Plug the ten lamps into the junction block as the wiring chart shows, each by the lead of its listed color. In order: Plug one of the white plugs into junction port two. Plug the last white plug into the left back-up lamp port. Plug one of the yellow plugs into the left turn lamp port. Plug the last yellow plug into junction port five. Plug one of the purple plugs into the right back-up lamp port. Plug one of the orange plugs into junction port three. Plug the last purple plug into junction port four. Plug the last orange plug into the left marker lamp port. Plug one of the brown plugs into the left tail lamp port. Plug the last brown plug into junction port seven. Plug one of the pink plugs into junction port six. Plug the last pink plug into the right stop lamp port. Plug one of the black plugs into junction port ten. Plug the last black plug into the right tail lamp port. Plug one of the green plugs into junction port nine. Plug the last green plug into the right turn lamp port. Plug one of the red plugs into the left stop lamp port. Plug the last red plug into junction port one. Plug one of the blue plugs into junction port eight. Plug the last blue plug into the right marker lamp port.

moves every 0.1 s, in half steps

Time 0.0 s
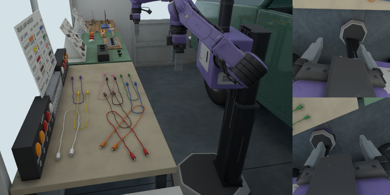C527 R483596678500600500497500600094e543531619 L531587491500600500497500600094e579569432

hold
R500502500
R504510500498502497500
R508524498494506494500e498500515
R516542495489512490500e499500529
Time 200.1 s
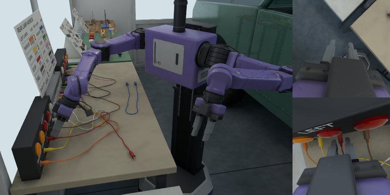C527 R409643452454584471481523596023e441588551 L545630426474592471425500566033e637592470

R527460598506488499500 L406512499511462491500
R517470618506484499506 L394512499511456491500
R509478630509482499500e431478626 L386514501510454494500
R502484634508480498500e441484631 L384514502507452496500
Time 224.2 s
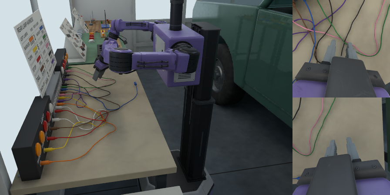C527 R430629653458591492482500598029e524590700 L431637577456586525550500587030e475578484

L604506537499552498500e505510485
L604508537501550497500e503516486
L604512537502550499500e503516489
L604510537502550499500e501514497
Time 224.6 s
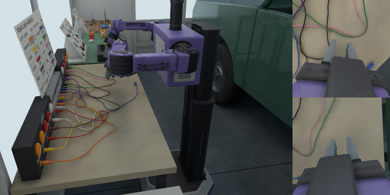C527 R430629653458591492482500598029e524590700 L448639584466587537573500569030e476581481

L604512537500550500500e498514501
L606514536500550500500e496520509
L606514536500550500500e495522515
L603514536500548500500e493522516
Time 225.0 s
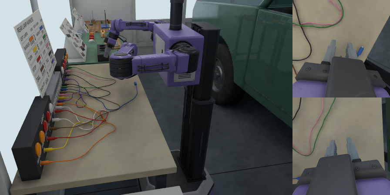C527 R430629653458591492482500598029e524590700 L466641590477587545589500545030e475583482

L597514533499546498500e492520521
L589514528499542498500e493518523
L572512522499534498500
L553510517500526500500
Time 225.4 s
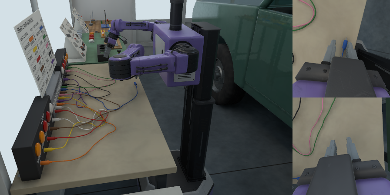C527 R430629653458591492482500598029e524590700 L480643595489587548597500523030e474586485

L530504510
L514502503
hold
hold
hold
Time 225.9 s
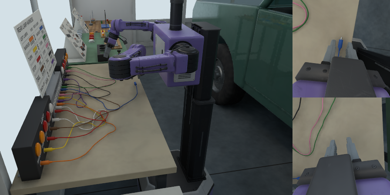C527 R430629653458591492482500598029e524590700 L483643596491587549598500518030e474587487

L500518500
L501534502500502500500
L501548502e501538502
L500550500
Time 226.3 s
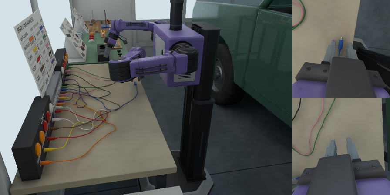C527 R430629653458591492482500598029e524590700 L483649596491587549598500518030e474589487

L500542500
L498530501
L500516500
hold
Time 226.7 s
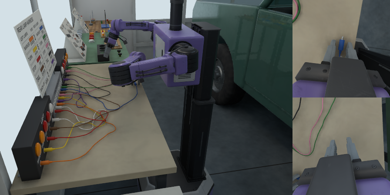C527 R430629653458591492482500598029e524590700 L483654596491587549598500518030e474594487

hold
hold
L500500500500500500470
hold
hold
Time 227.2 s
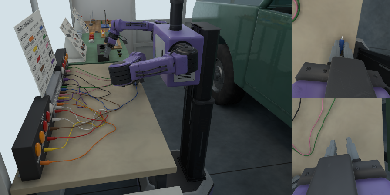C527 R430629653458591492482500598029e524590700 L483654596491587549598500518012e474594487

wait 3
L499498498
L495488496
L488474488502498499500
L474460472502488499500
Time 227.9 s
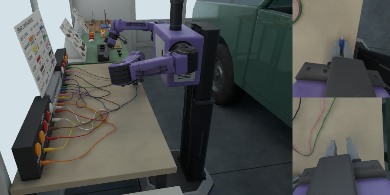C527 R430629653458591492482500598029e524590700 L482652595491587549598500518012e474593486

L455452452501478497500e516470449
L433450431501466497500e525468433
L417450417500458496500e531466420
L409456408501454497500e539468418
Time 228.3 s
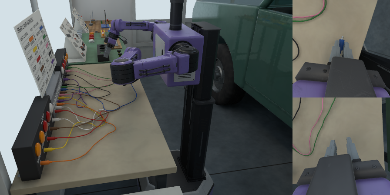C527 R430629653458591492482500598029e524590700 L473644586485587547594498534012e478587476

L406460402501452497500e545468419
L405466401501452497500e545474431
L402470400502452496500e546478437
L402472400502452496500e544484445
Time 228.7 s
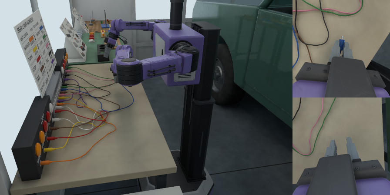C527 R430629653458591492482500598029e524589700 L457638569474587542581496558012e485583463

L402476400502452496500e543488448
L403480397502452499500e540490457
L403484397502454499500e535492465
L409488403502456499500e529496471
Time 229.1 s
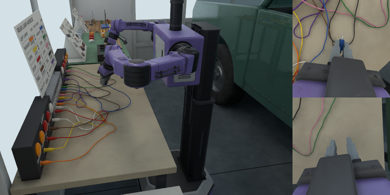C527 R430629652458591492482500598029e524590700 L440635552464587535562494578012e492581456

L417490412503460498500
L434494430502468499500
L452496447502476499500
L472498470500486500500
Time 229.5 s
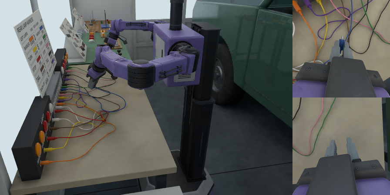C527 R430629652458591492482500598029e524590700 L428633539459587529545492589012e496580453

L487498487
hold
hold
hold
B500500498
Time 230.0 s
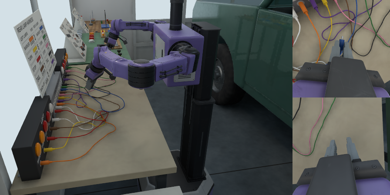C527 R430629653458591492482500598029e524590700 L426633537458587528542492590012e496580453

B500500492
B500500483
B500500473
R501500502 B500500465
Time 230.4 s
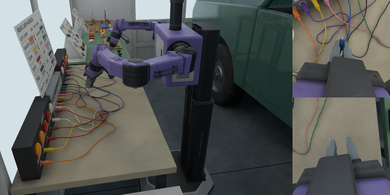C527 R435629659458591494487500599029e530590701 L425633544460586530548492588012e491580455

L499500503 B500500457
R501500502 B500500449
B500500442
R501500502 L501500502 B500500436
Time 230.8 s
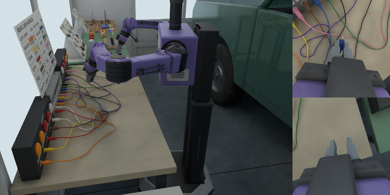C527 R450629676458591501503500600029e549590703 L422633564465587536561492579012e474580465

R503500501 B500500431
R503500501 B500500425
L501498502 B500500421
B500500419
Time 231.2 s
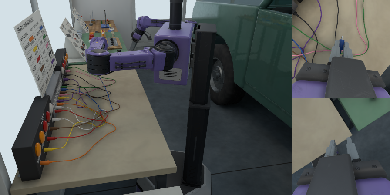C527 R476629695459591510525500597029e578590699 L424633593474587543577492564012e453580484

B500500417
B500500416
B500500415
B500500416
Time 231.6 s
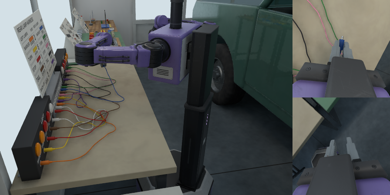C527 R509629709463591520548500588029e608590689 L433633623485587548590492543012e435580510

B500500418
B500500422
B500500426
B500500430
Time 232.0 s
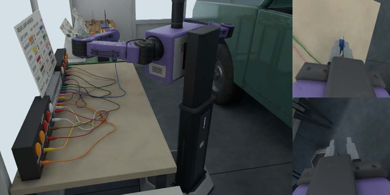C527 R541629715468591528566501575029e634590672 L448633648496587550597492522012e424580538

L499500498 B500500435
B500500442
B500500449
L499500498 B500500457
